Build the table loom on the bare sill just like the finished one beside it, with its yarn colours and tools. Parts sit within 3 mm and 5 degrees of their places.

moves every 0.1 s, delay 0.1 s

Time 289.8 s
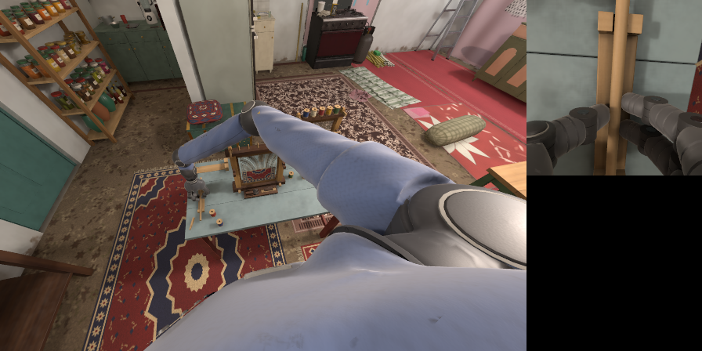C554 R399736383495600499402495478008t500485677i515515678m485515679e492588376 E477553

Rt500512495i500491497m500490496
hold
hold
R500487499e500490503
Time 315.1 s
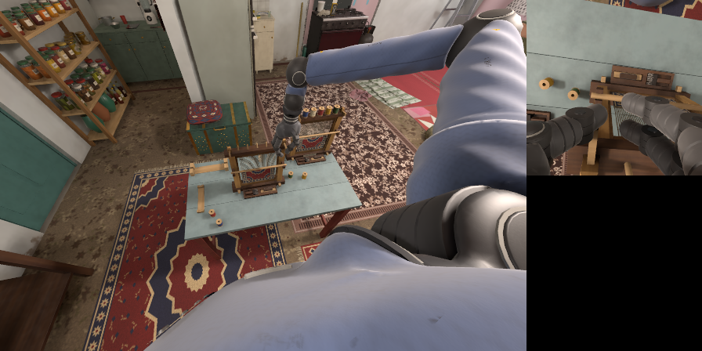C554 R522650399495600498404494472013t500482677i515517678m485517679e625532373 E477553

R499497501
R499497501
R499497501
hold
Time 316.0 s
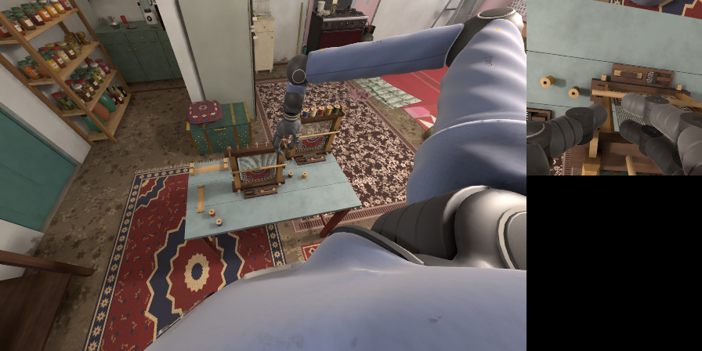C554 R522648399494600498404494472013t500482677i515517678m485517679e625531372 E477553

R507482507e508493494
R507486508e507495495
R505491507500500500500e506497496
R502495504
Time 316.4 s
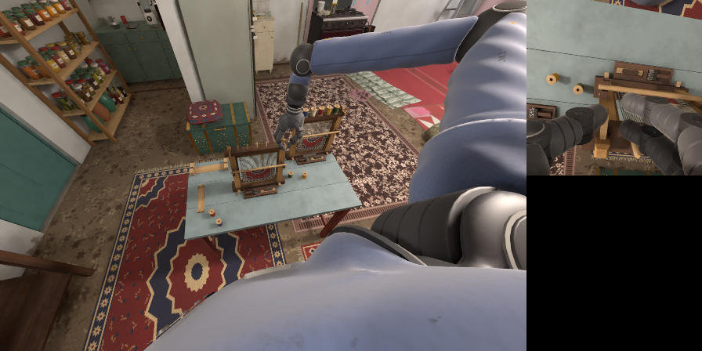C554 R525641403494600498404494472013t500482677i515517678m485517679e628528370 E477553

hold
hold
hold
R506502491501495500500t500492500i500508500m500508500
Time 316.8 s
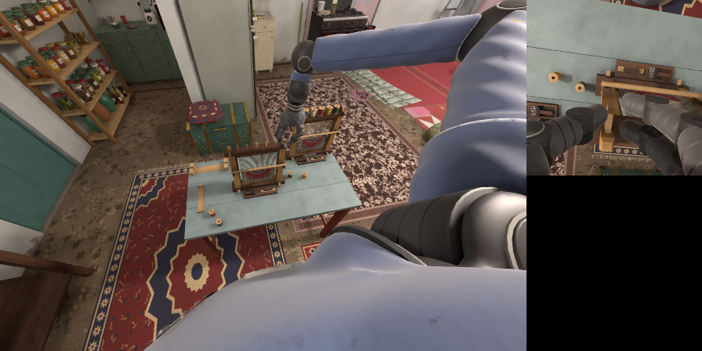C554 R525641403494600498404494472013t500482677i515517678m485517679e628527370 E477553

R513509485501489500500t500486500i500514500m500514500
R522525483501482499500t500488500
R528541487502476499500
R530550495502473499500e515520490
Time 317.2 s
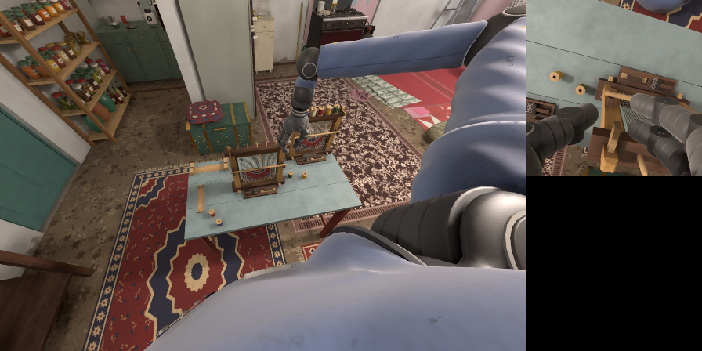C554 R531646399495600498410495456035t500470677i515528678m485528679e633531367 E477553

R531555503501471499500e513520492
R529554510501472499500e509519495
R529554513502473499500e505519497
R529555514502472499500e503519499
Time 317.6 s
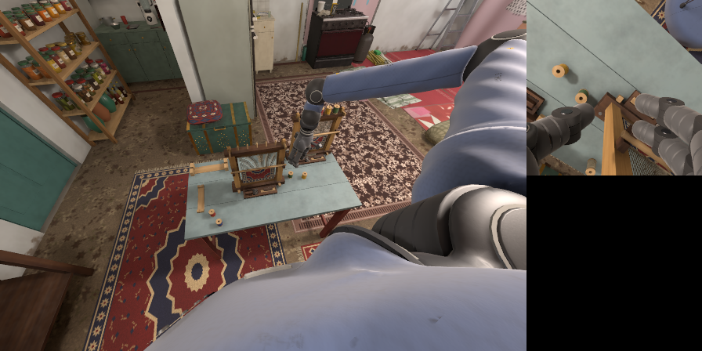C554 R545674401497600498440497420040t500468677i515531678m485531679e637542365 E477553

R529554515502472500500
R528553517502472500500e495516504
R527553520502472499500e488516509
R522548527502473499500e482517513
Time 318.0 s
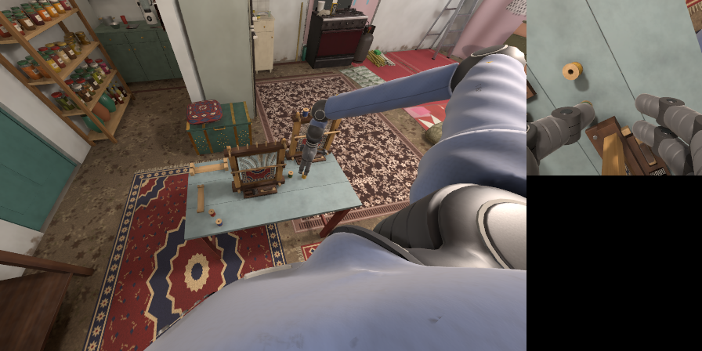C554 R558698409498600498479498402040t500468677i515531678m485531679e634548367 E477553

R518542531502475499500
R512533530502479500500e484522510
R507525526502484500500e491527504
R503516516502491500500e494524502
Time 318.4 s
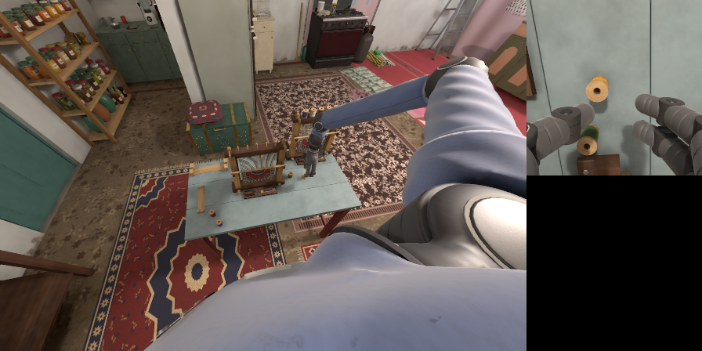C554 R566717422500600499515499401040t500468677i515531678m485531679e627558371 E477553

R501511507501496500500e495516501
R500505502e496510501
hold
hold
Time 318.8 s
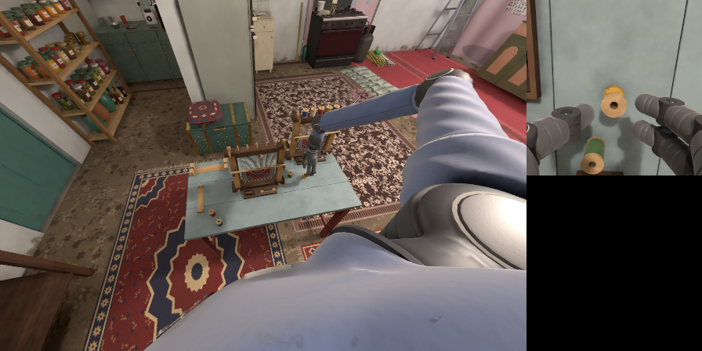C554 R566722425500600499521499402040t500468677i515531678m485531679e626562371 E477553

R498506499501500499500
R498515499
R498522499501500500500
R498524499
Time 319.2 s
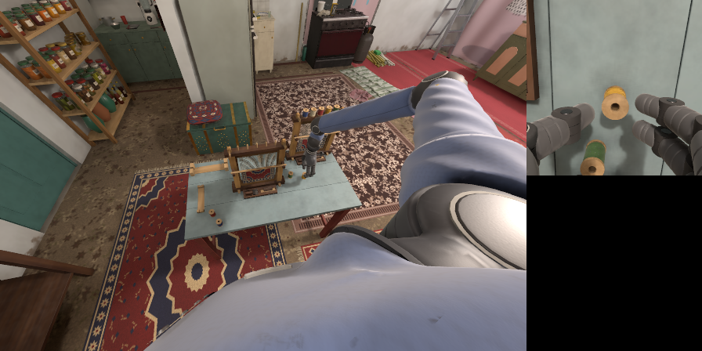C554 R566725426501600500521500402040t500468677i515531678m485531679e624564372 E477553

R500519499
R500512499
hold
R499499498
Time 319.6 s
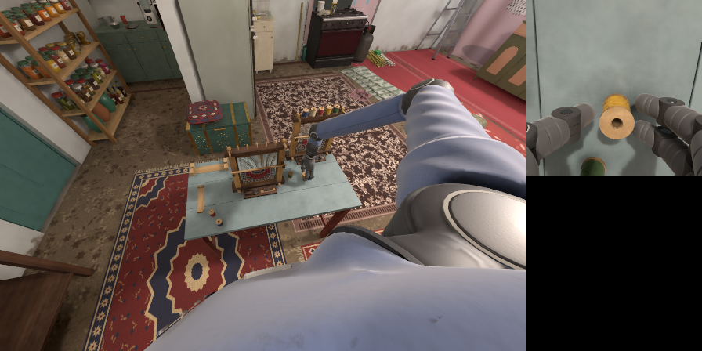C554 R566734426500600500521500402040t500468677i515531678m485531679e621569373 E477553

hold
hold
Rt500505500i500495500m500495500
Ri500494500m500494500
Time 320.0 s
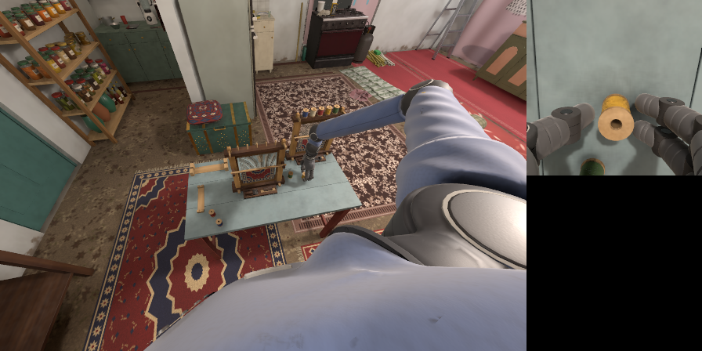C554 R566735426500600501521501402038t500469677i515530678m485530679e621569373 E477553

Rt500505500m500494500
Rt500505500i500494500m500494500
Rt500505500i500494500m500494500
Rt500505500i500494500m500494500
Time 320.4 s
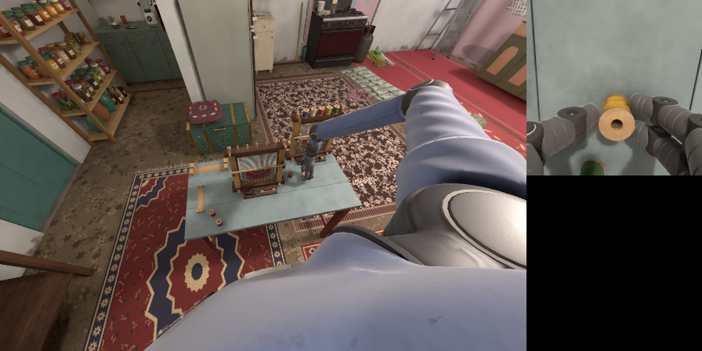C554 R566735426500600501521501402025t500475677i515523679m485523679e621569373 E477553

Rt500502499i500498499m500498499
Rt500505498i500497498m500497498
Rt500508497i500495498m500495498
Rt500509497i500494498m500494498
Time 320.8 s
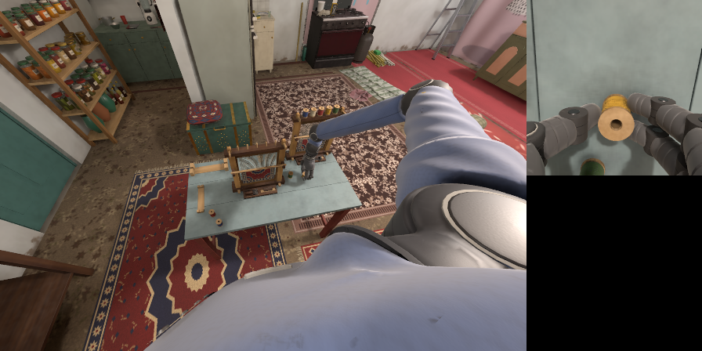C554 R566735426500600501521501402024t500476677i515522678m485522678e621569373 E477553

hold
Ri500493498m500493498
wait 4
R500498500
hold
